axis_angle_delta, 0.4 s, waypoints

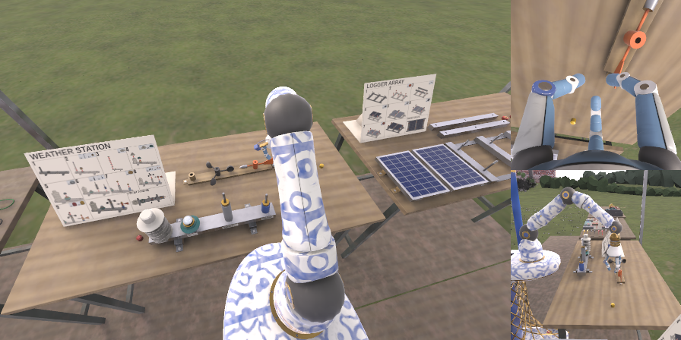R 584 -100 98, -1 -1 -100, 97 -24 -1, 38, tips 0 -27 147, 23 13 146, -23 13 146. Base. Head -14 50. Camera 15 132 757, 62 -16 -77, -25 -97 0

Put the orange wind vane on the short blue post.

position: 4.5 7.7 -1.6; rotation: 0.04 -0.01 1.00 11.8; gripper: 3.8; thumb: 0.0 0.0 0.0; index: 0.0 0.0 0.0; middle: 0.0 0.0 0.0
base: 0.0 0.0 0.0
head: 0.1 0.0
